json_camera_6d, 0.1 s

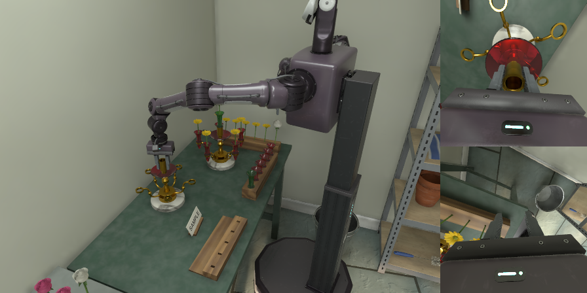R 369 -203 1890, 3 86 51, 100 -7 6, 44. L -252 88 1410, 3 86 51, -99 -3 10, 33. Base. Camera 984, -3 -86 -51
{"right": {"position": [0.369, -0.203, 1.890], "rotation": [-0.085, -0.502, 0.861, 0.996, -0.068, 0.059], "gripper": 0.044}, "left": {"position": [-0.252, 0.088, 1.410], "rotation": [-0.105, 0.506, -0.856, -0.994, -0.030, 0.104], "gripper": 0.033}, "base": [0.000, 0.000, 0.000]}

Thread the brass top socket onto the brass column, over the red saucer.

{"right": {"position": [0.369, -0.204, 1.890], "rotation": [-0.085, -0.502, 0.861, 0.996, -0.067, 0.059], "gripper": 0.044}, "left": {"position": [-0.251, 0.090, 1.410], "rotation": [-0.529, 0.441, -0.725, -0.848, -0.248, 0.468], "gripper": 0.025}, "base": [0.000, 0.000, 0.000]}
